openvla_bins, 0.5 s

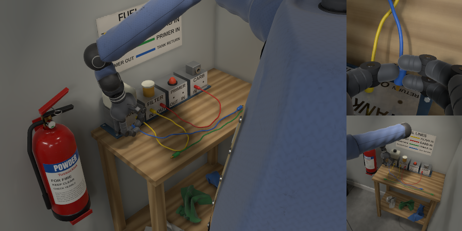R -147 54 1457, 26 65 71, -60 69 -41, 1, tips 0 -18 160, 15 1 159, -15 8 162. Base. Camera 919, -4 -82 -57

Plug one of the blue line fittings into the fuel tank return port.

128 128 128 128 128 128 0 128 129 127 128 128 128 128 128 128 128 128 128
